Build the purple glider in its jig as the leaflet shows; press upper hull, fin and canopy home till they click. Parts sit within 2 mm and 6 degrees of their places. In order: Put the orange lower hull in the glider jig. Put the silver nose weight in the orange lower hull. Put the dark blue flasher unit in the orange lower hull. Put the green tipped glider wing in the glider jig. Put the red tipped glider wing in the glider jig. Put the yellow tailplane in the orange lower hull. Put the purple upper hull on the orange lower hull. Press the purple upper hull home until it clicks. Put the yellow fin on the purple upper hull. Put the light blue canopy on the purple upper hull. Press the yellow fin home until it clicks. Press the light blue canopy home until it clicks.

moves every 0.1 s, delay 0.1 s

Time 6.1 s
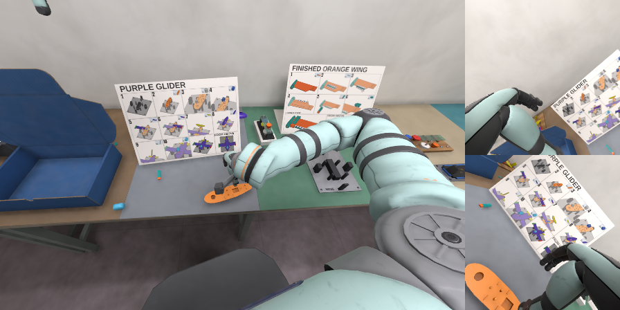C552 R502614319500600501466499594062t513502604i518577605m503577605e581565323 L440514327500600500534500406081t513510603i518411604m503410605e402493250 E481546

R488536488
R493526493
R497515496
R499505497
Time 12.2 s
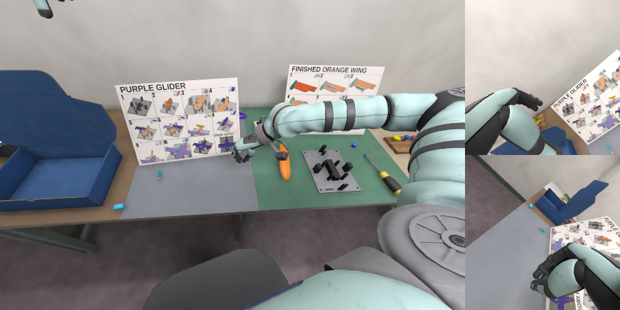C552 R512613334501600500401500513000t513534604i517547606m503546605e602546314 L439515328500600500534500406081t513510603i518411604m503410605e402494250 E481546

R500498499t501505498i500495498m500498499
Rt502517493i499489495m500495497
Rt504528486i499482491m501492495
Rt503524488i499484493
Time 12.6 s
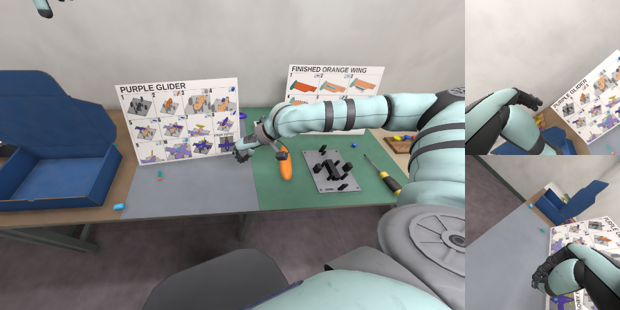C552 R512613334501600500401501513000t512538604i517544605m503542604e602546314 L439515328500600500534500406081t513510603i518411604m503410605e402494250 E481546

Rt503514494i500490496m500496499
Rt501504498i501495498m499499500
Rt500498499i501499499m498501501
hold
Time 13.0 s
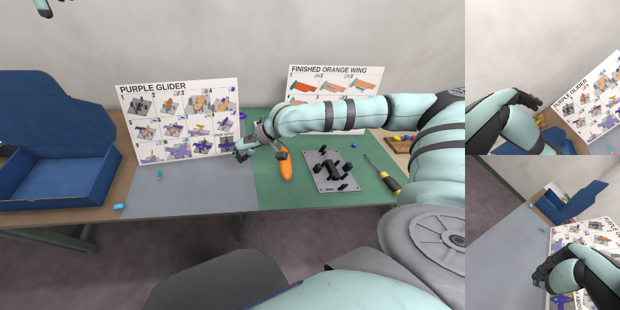C552 R512613334501600500401501513000t512539603i518544605m503542604e602546314 L439515328500600500534500406081t513510603i518411604m503410605e402494250 E481546

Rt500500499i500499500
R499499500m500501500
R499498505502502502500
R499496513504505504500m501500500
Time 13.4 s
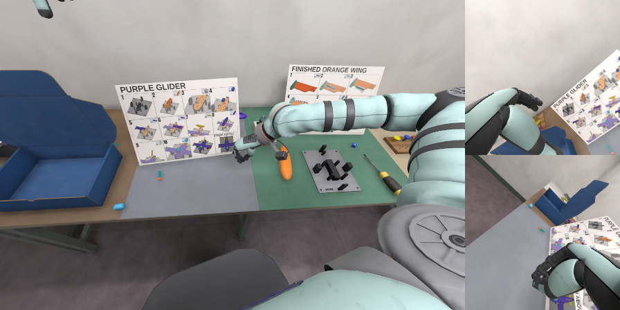C552 R512613334500600501401500514000t512537603i519545606m503543605e602546314 L439515328500600500534500406081t513510603i518411604m503410605e402494250 E481546

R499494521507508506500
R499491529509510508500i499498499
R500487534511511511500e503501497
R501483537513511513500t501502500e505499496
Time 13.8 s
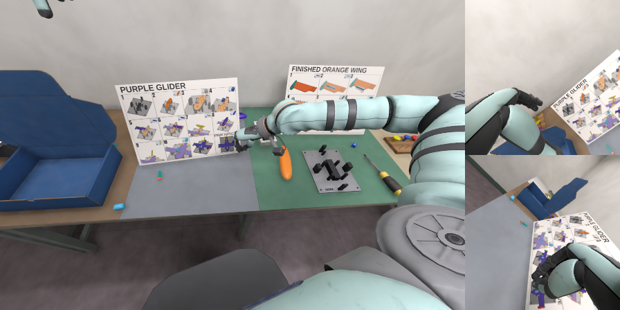C552 R511610346490599512404487526000t512537603i518544605m504543605e603547313 L439515328500600500534500406081t513510603i518411604m503410605e402494250 E481546

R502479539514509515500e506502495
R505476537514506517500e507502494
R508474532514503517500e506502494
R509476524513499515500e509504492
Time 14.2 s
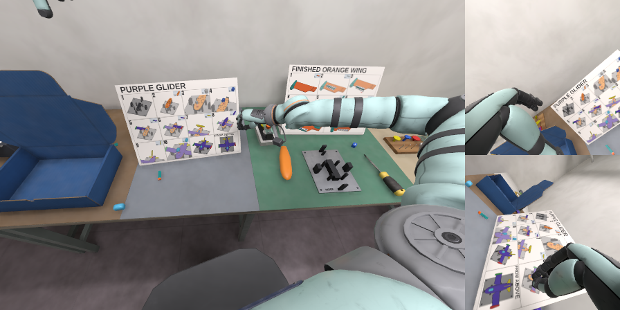C552 R512601363470590533414460531000t512537603i518545605m504543605e606546310 L439515328500600500534500406081t513510603i518411604m503410605e402493250 E481546

R512479515511494512500e508502492
R515486507507490509500e507503493
R518493500504488504500e507503493
R523503493500487497500e507501492
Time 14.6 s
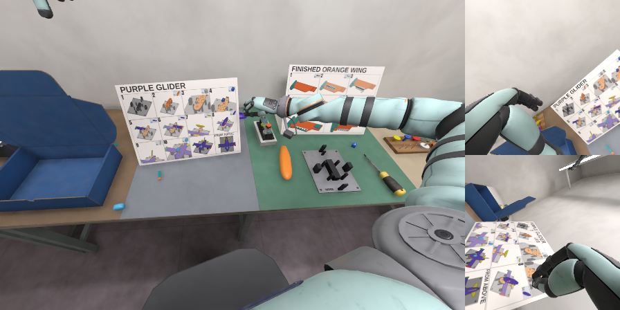C552 R517593370452578539420443516000t512537603i518545605m504543605e609547307 L439515328500600500534500406081t513510603i518411604m503410605e402494250 E481546

R527512489497486492500e506501493
R533519488493488488500e505500494
R538524488490491484500e505499494
R542524489489494481500e504498495
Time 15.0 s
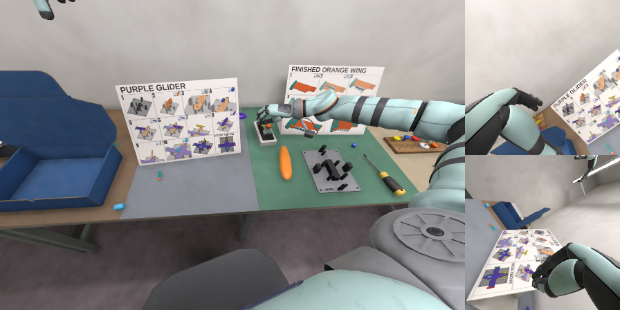C552 R530600365457587525411455504000t512537603i518545605m504543605e613547303 L439515328500600500534500406081t513510603i518411604m503410605e402494250 E481546

R543524490489496480500e504501495
R542520491489499480500e503500496
R540516493490502482500e502497497
R534512494492503484500e502498497
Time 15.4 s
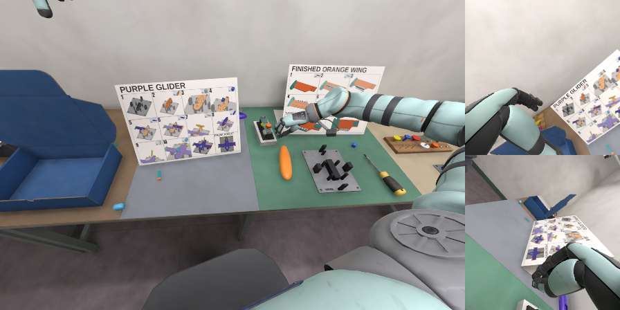C552 R550611361483598508402483506000t512537603i518545605m504543605e615547300 L439515328500600500534500406081t513510603i518411604m503410605e402494250 E481546

R526508495494502487500e500501500
R517504497496502492500e500500500
R508501498498501496500e499499501
Re499503502
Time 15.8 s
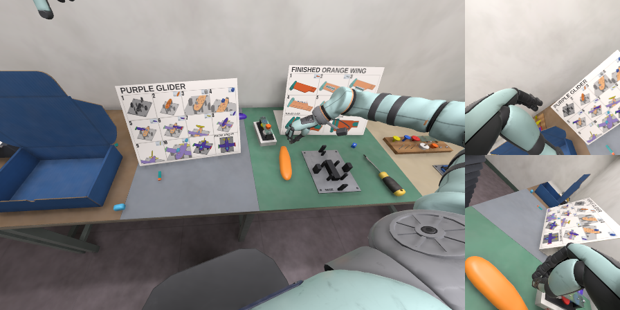C552 R561615360499600500401499511000t512537603i518545605m504543605e616546299 L439515328500600500534500406081t513510603i518411604m503410605e401493250 E481546

hold
hold
hold
hold
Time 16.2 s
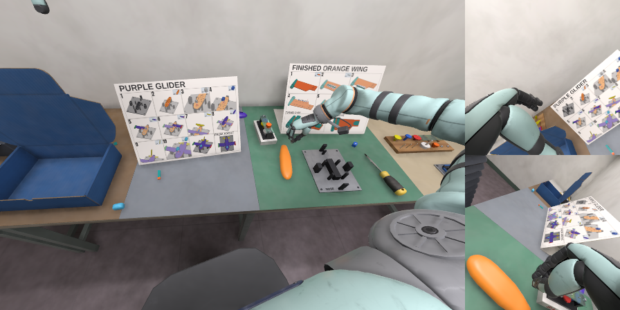C552 R562614359500600500401500510000t512537603i518545605m504543605e616545299 L440514327500600500534500406081t513510603i518411604m503410605e402493250 E481546

hold
R499498497
hold
hold
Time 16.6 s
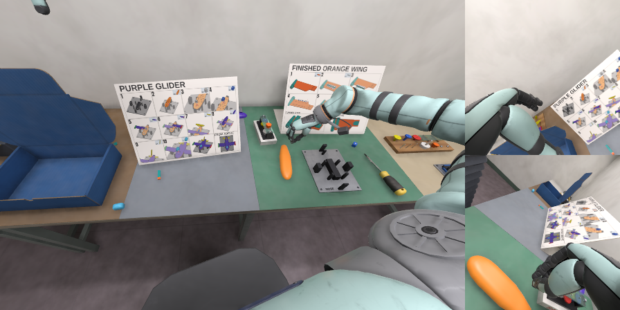C552 R561614359500600500401500510000t512537603i518545605m504543605e616545299 L439514327500600500534500406081t513510603i518411604m503410605e402493250 E481546

R499498499t500503500
hold
hold
Rt501502499i500497499
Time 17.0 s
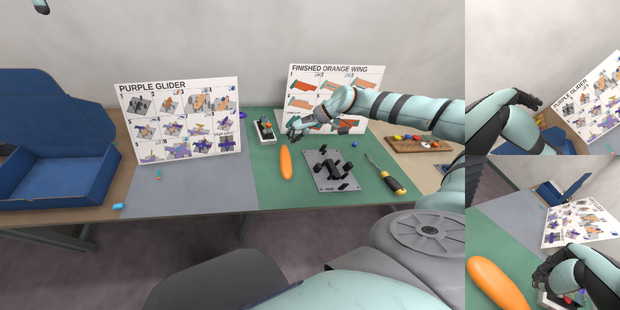C552 R561614359500600500401500510000t512538604i518545605m504543605e616545299 L439514327500600500534500406081t513510603i518411604m503410605e402493250 E481546

hold
R499501499t501501499i500498499m500501500
R499511499t500490502i500509502m500510502
R499520499t500473502i502524502m500522502
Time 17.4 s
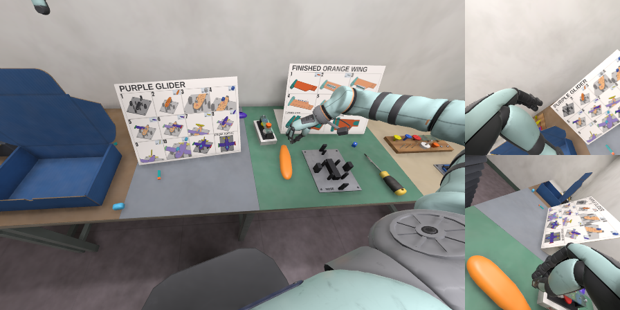C552 R561615359500600500401500510000t512537604i518545605m504544605e616545299 L439514327500600500534500406081t513510603i518411604m503410605e402493250 E481546

R499524499t500466501i501530500m500530500
R499523499i499524498
R499521499m500515498
R499517498
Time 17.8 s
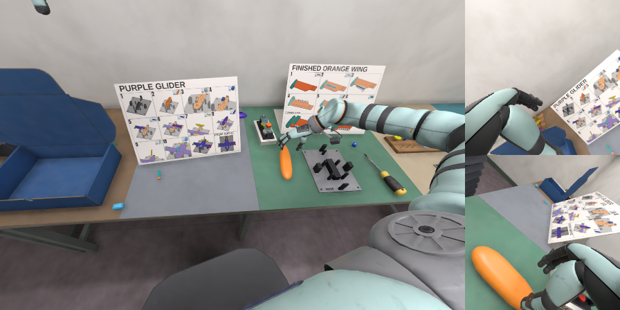C552 R561626359500600500401500510054t512506605i519574606m503572606e615551301 L440514327500600500534500406081t513510603i518411604m503410605e402493250 E481546

R500508498
R500501499500500499500
hold
hold
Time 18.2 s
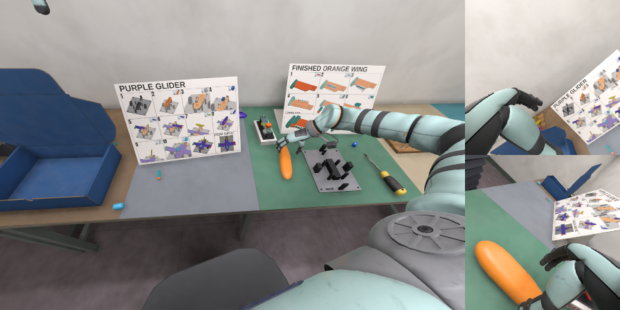C552 R561630359500600500401500510061t512502605i518577605m503577605e614554301 L439514327500600500534500406081t513510603i518411604m503410605e402493250 E481546

hold
hold
hold
R500497499
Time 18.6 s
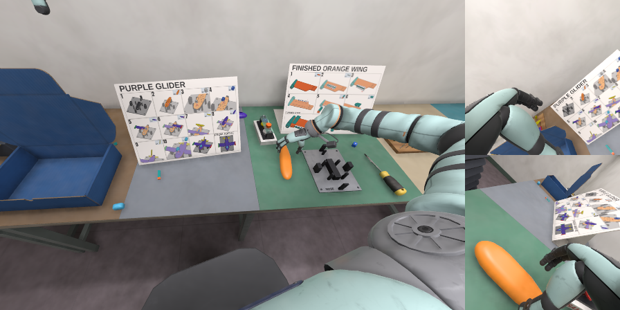C552 R561630359500600500401500510062t512502605i518577605m503577605e614554302 L439514327500600500534500406081t513510603i518411604m503410605e402493250 E481546

hold
hold
hold
R499505498501500500500
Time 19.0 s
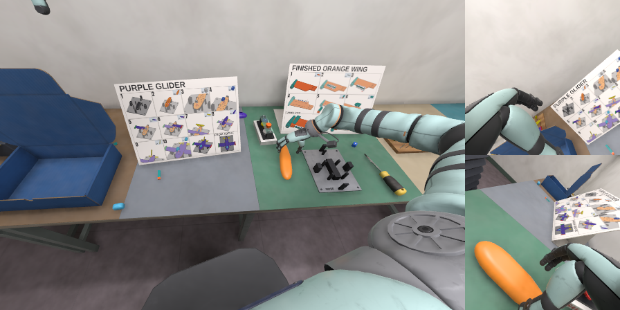C552 R561630359500600500401500510062t512502605i518577605m503577605e614554302 L439514327500600500534500406081t513510603i518411604m503410605e402493250 E481546

R499512498501500501500
R499514498
R499513498
R499512498
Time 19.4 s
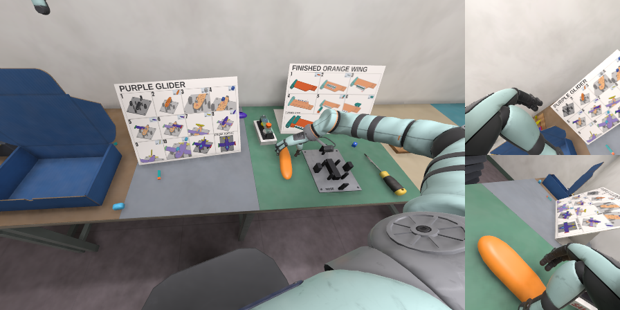C552 R561635359499600500401499510062t512502605i518577605m503577605e613557302 L439514327500600500534500406081t513510603i518411604m503410605e402493250 E481546

R499509498
R499504499
hold
hold
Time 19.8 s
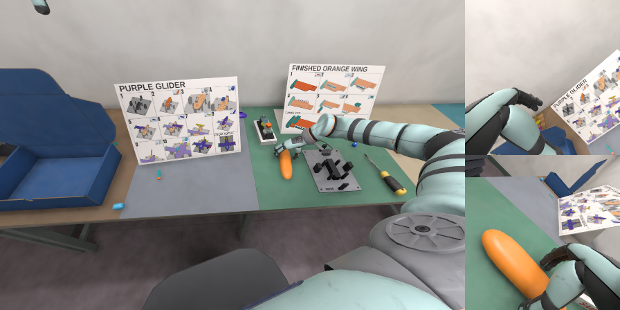C552 R561639359499600500401499510062t512502605i518577605m503577605e612559302 L439514327500600500534500406081t513510603i518411604m503410605e402493250 E481546

hold
hold
Rt500501500i500497500m500498500 Lt500498501i500502501m500502500
Rt500503500i500494500m500495500 Lt500493501i500507501m500508500
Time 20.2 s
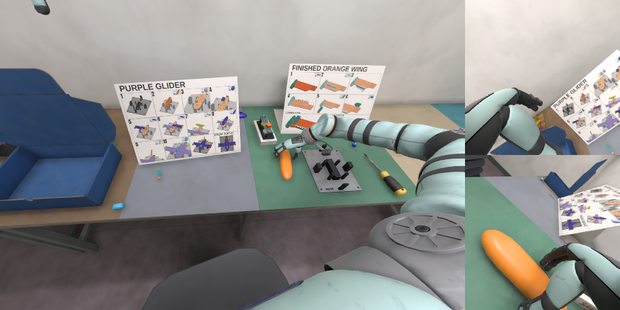C552 R561639359499600500401499510062t512502605i518577605m503577605e612559302 L439514327500600500534500406081t513510603i518411604m503410605e402493250 E481546

Ri500494500 Lt500490501i500510501m500507500
Rt500504500i500494500m500495500 Lt500488503i500508502
Rt500503500i500494500m500495500 Lt500499500i500500499
Rt500504500i500494500m500495500 Lt500498500i500503500m500505500
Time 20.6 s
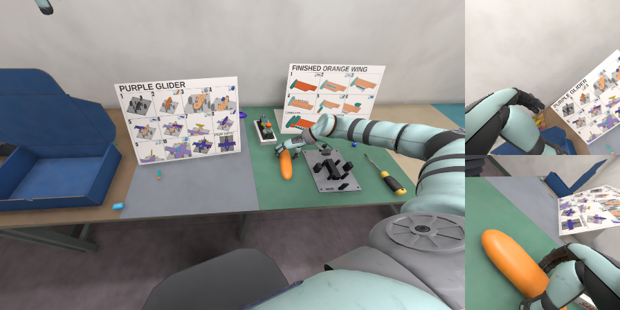C552 R561639359499600500401499510052t512505605i518570605m503571605e612559302 L440514327500600500534500406069t513500606i518420606m503417605e402493250 E481546

Ri500495500m500495500 Lt500484500i500510500m500506500
Rt500504500i500495500m500495500 Lt501464497i499523500m500512500
Rt500504500i500495500m500495500 Lt500503499i500500499m500502500
Rt500499500i500501500m500495500 Lt500504499i500499499m500502500
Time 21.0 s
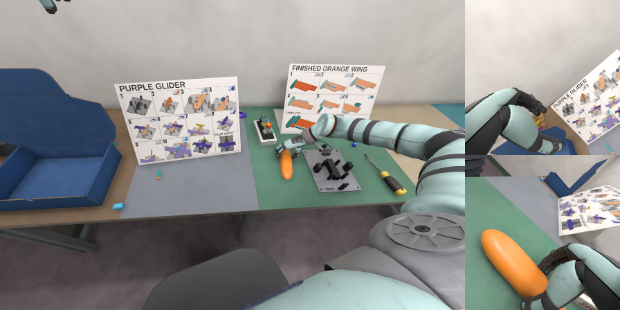C552 R561639359499600500401499510044t512508605i518564605m504565605e612559302 L439514327500600500534500406038t513480606i517434606m504426605e402493250 E481546

Ri500501500m500495500 Lt500512499i501496499m500504500
Rm500495500 Lt500507499i500496500m500501500
Rt501507500i500495500m500499500 Lt500508499i500494500m500497500
Rt501516498i500490499m500498499
